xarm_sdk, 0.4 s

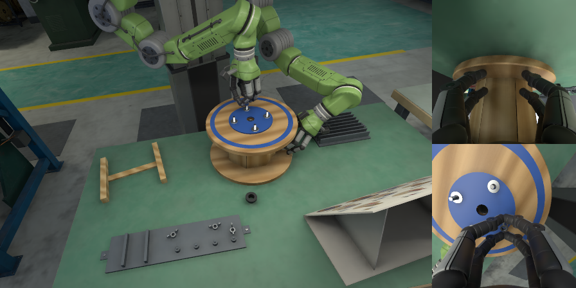R 288 13 205, 1 1 -100, -97 -26 -1, 0, tips 18 -5 145, 18 4 145, -18 6 146, -18 -6 146. L 385 116 45, -27 -64 -72, 92 -39 -1, 60, tips 19 38 147, 18 -38 147, -18 -38 147, -18 38 147. Base. Camera 887 -326 660, -68 25 -68, 42 90 -9
right.set_servo_cartesian([288.4, 13.0, 204.7, -179.6, 0.4, -75.0])
right.set_gripper_position(0)
right.move_thumb(18.1, -4.6, 144.5)
right.move_index(18.4, 4.2, 145.0)
right.move_middle(-18.4, 6.0, 145.9)
right.move_ring(-18.4, -6.2, 145.9)
left.set_servo_cartesian([385.2, 116.4, 44.5, -179.6, 43.8, 67.4])
left.set_gripper_position(403)
left.move_thumb(18.7, 37.8, 146.8)
left.move_index(18.4, -38.0, 146.8)
left.move_middle(-18.4, -37.7, 146.5)
left.move_ring(-18.4, 37.6, 146.5)
base.move(0.0, 0.0, 0.0)

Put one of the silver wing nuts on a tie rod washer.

right.set_servo_cartesian([290.1, 12.9, 199.5, -179.6, 0.2, -75.0])
right.move_thumb(18.2, 24.5, 122.9)
right.move_index(18.4, -37.9, 109.1)
right.move_middle(-18.4, -38.7, 108.0)
right.move_ring(-18.4, 38.6, 108.0)
left.set_servo_cartesian([384.1, 116.0, 38.8, -179.3, 44.0, 67.7])
left.set_gripper_position(417)
left.move_thumb(20.2, 41.7, 147.4)
left.move_index(18.4, -36.6, 147.4)
base.move(0.1, 0.0, 0.0)
